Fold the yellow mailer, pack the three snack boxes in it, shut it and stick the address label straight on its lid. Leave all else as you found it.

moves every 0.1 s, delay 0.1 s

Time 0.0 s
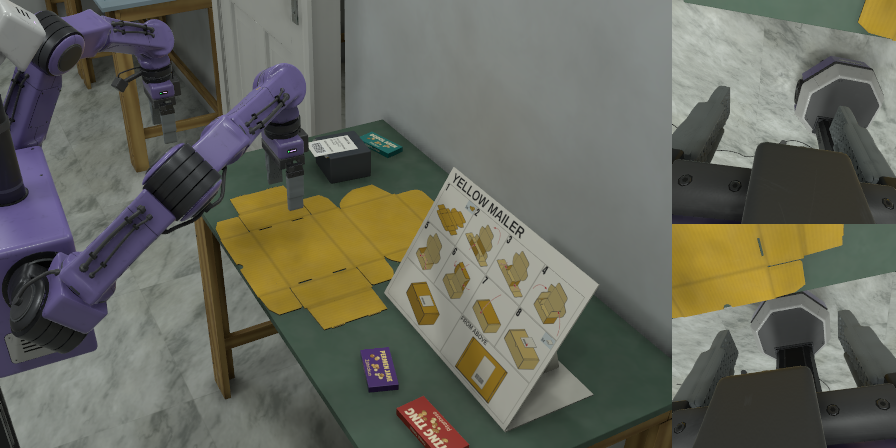C534 R466709588500600500542500409094e435655510 L391721677500600500542500409094e365638602

hold
R500498500 L500498500
R500494500e500494500 L500494500e500494500
R500487500e500487500 L500487500e500487500
R500479500e500479500 L500479500e500479500
R500471500e499473500 L499471500e499474500
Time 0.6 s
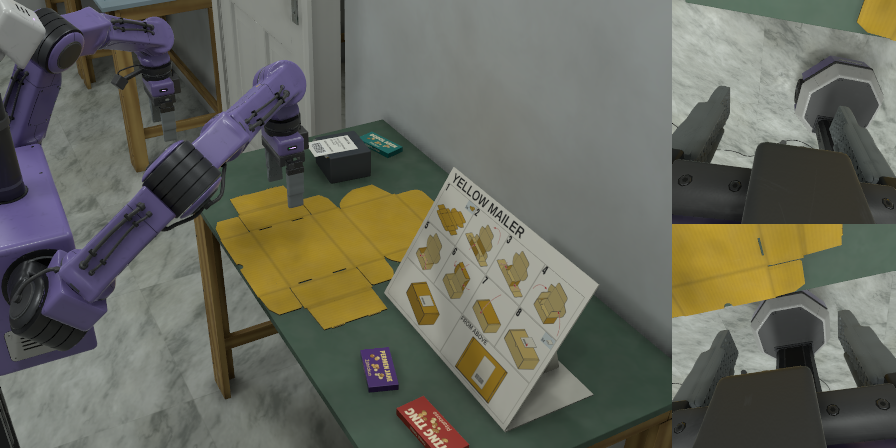C534 R466706588500600500542500409094e435652510 L391718677500600500542500409094e365635602

R500466500e499470501 L499466500e498471499
R500465500e499469501 L500465500e498470499
R500467500e499469500 L500467500e499470499
R500470500e500470500 L500470500e500470500
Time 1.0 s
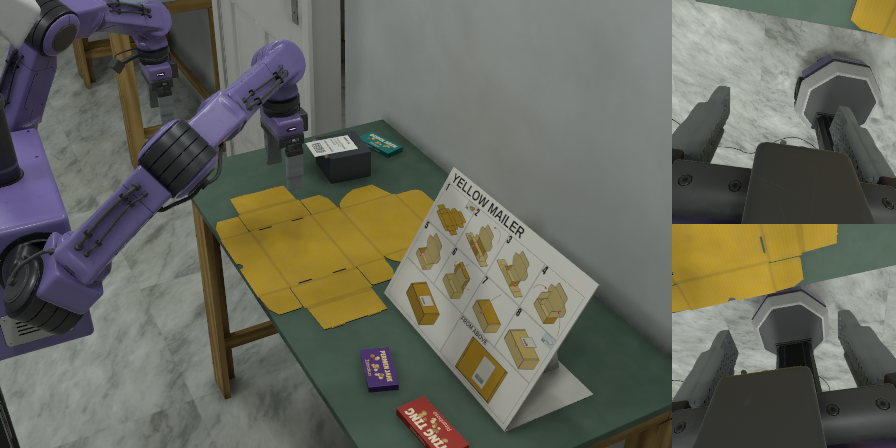C534 R466697588500600500542500409094e435645510 L391710677500600500542500409094e364629602

R500471500e500470500 L500471500e500470500
R500471500e500470499 L500471500e500470500
R499470499e500470499 L500470500e500470500
R499470499e500470499 L500470500e500470500
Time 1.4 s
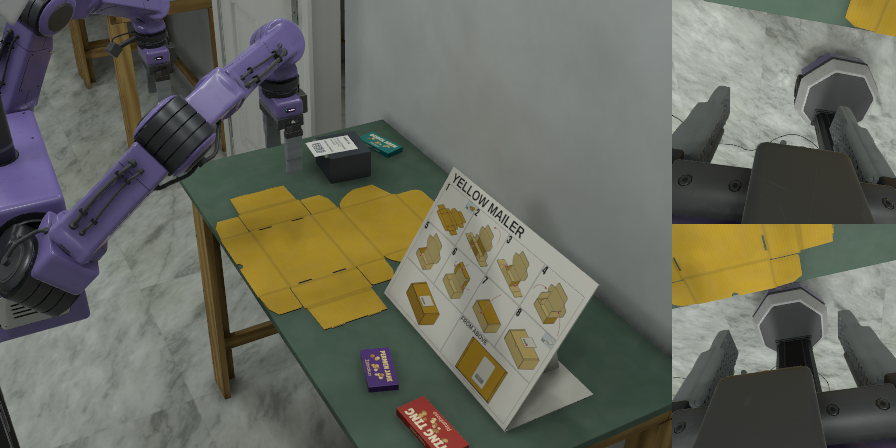C534 R466688588500600500542500409094e435636510 L391701677500600500542500409094e364620602

R500470499e500470500 L500470500e500470500
R500471500e500470500 L500470500e500470500
R500470500e500470500 L500470500e500470500
R500470500e500471500 L500470500e500470500
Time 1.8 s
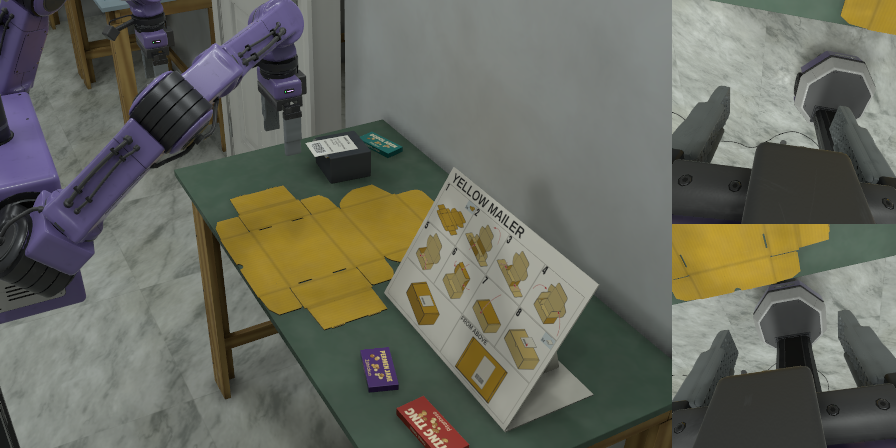C534 R466679588500600500542500409094e435627510 L391691677500600500542500409094e364611602

R500471500e500471500 L500471499e500470500
R500471500e500471500 L500471499e500470500
R500473500e501471500 L500473499e501471500
R500478500e502473499 L500478500e503472501
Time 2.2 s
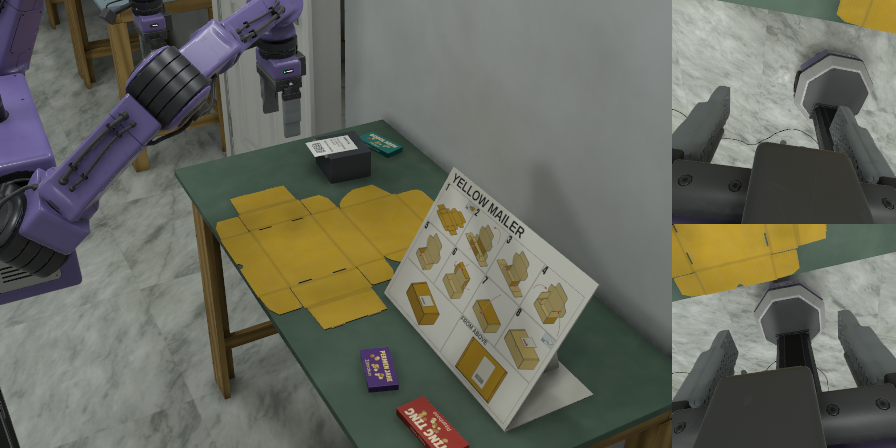C534 R466670588500600500542500409094e435618510 L391683676500600500542500409094e364602602

R500485500 L500485500e502480501
hold
R500497500
L500499500
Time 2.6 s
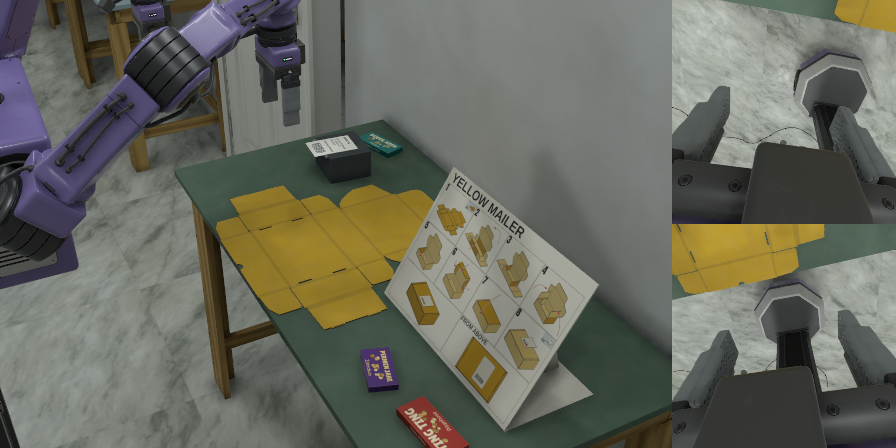C534 R466666588500600500542500409094e435611510 L391678676500600500542500409094e365595602

hold
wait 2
Le492496504
Le485492509
Le482491511
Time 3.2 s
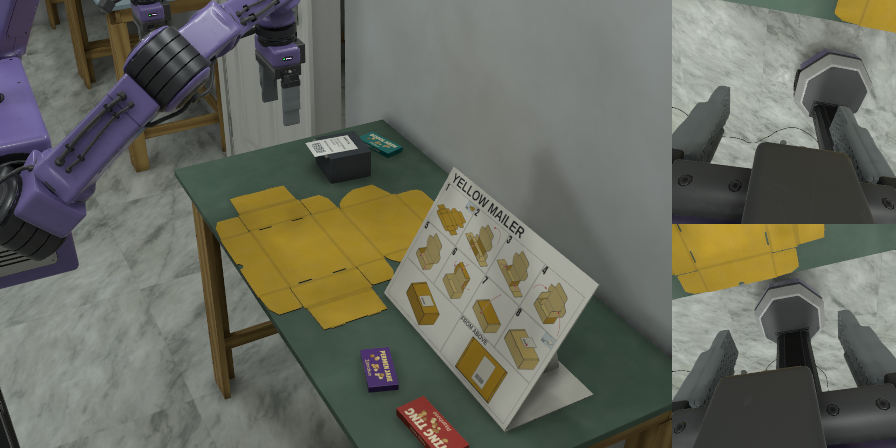C534 R466665588500600500542500409094e435611510 L391678676500600500542500409094e364594602

hold
hold
hold
hold
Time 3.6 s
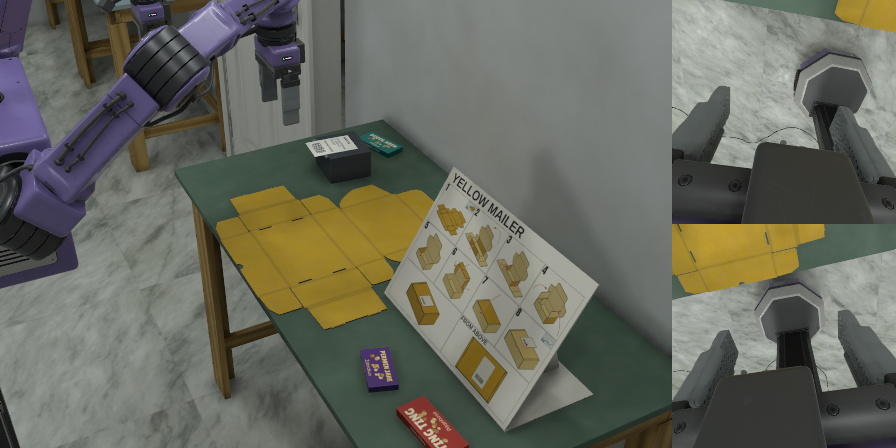C534 R466665588500600500542500409094e435611510 L391678677500600500542500409094e360592605

hold
B500500505
B500500516
B500500532
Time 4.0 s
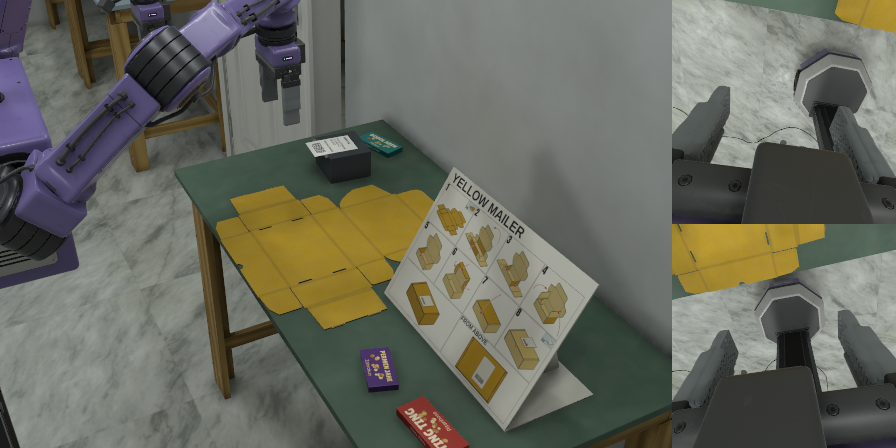C534 R466665589500600500542500409094e435611510 L391678677500600500543500410094e360592605

R499500502 L498500501 B500500547
B500500559
R498500503 L497500502 B500500569
B500500576
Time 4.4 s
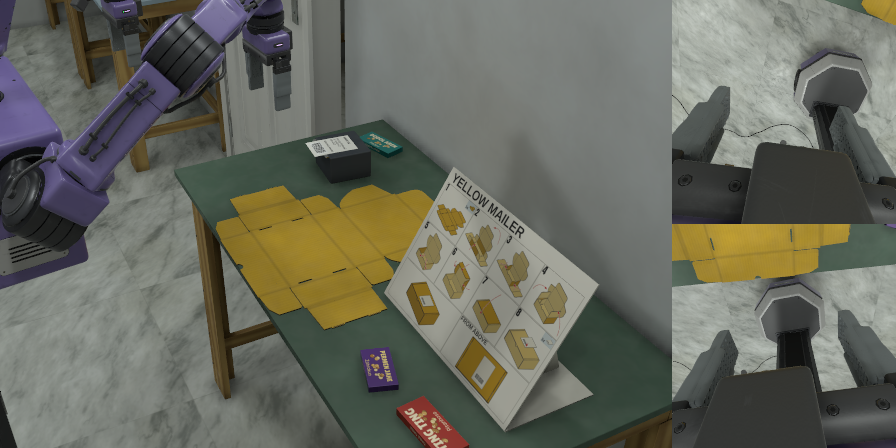C534 R457666608500600500556500417094e440611526 L368678683500600500557500418094e349592607

L498500500 B500500579
B500500579
B500500576
B500500570
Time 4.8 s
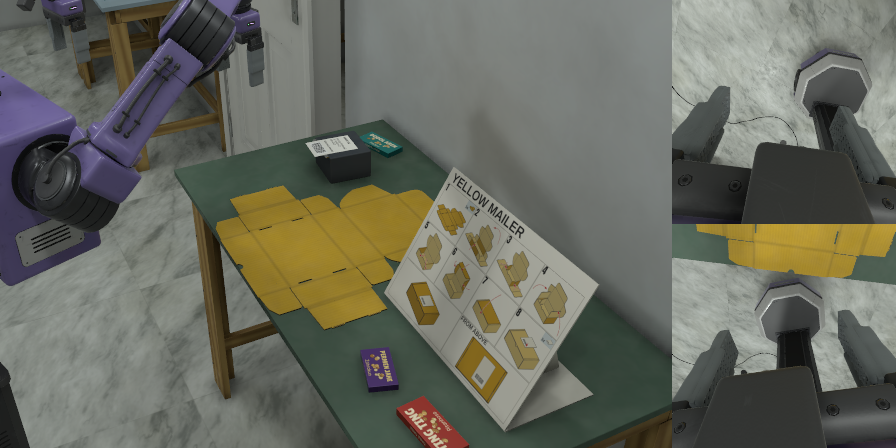C534 R441666629500600500571500430094e441611543 L340678686500600500571500430094e338592608

B500500559
B500500547
L502499499 B500500533
R502500498 B500500518
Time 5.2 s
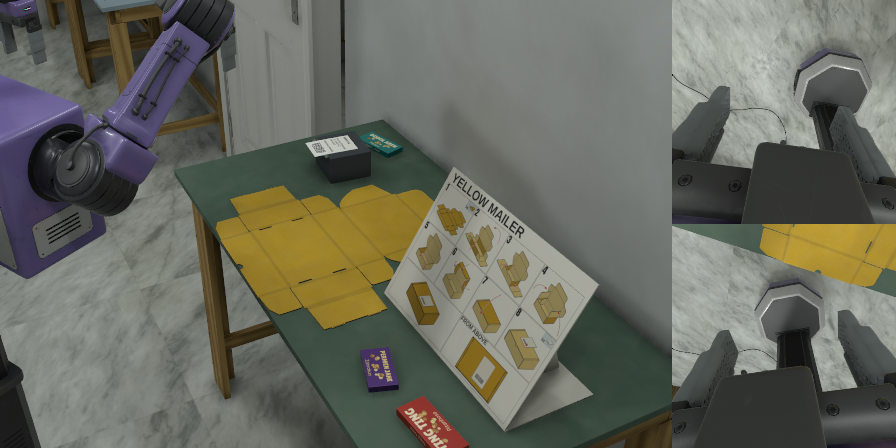C534 R426665644500600500581500442094e439611560 L317678684500600500582500442094e327592606

R503500498 L503499500 B502500501
B508500483
B517499464
L504500501 B526499448
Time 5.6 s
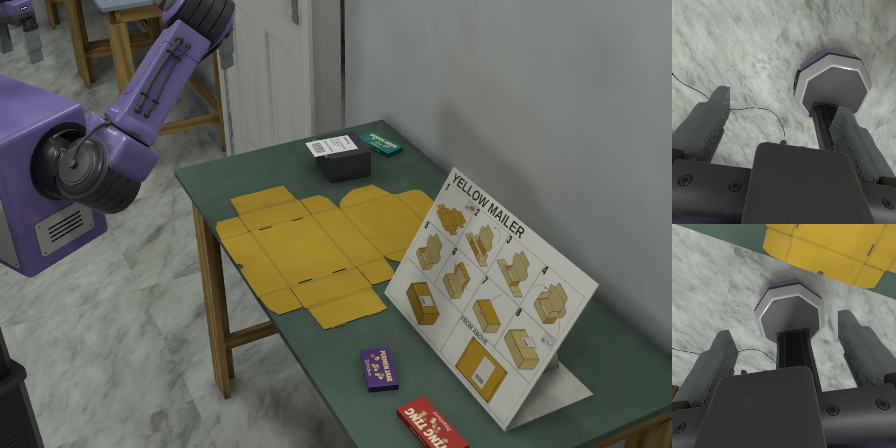C534 R427665644500600500581500441094e440611562 L319678685500600500581500442094e326592607

R505502502 L506501503 B532498437
R505502501 L506501502 B536498430
B537498425
B536498429
